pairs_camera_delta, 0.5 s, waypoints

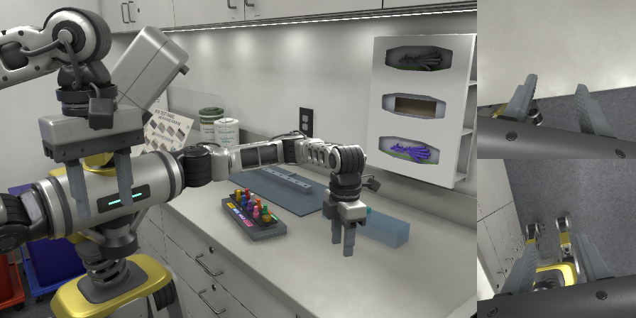R -175 57 506, 4 95 31, -75 23 -62, 47. L 240 198 888, 4 95 31, 22 29 -93, 46. Base. Camera 610, -4 -95 -31

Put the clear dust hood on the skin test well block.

R: position x=+2 y=+0 z=+1 rotation rx=+0.0 ry=+0.0 rz=+0.1 | L: position x=+0 y=+0 z=+2 rotation rx=+0.0 ry=+0.0 rz=+0.0 | base forward=+0 left=+0 turn_left=+14.4
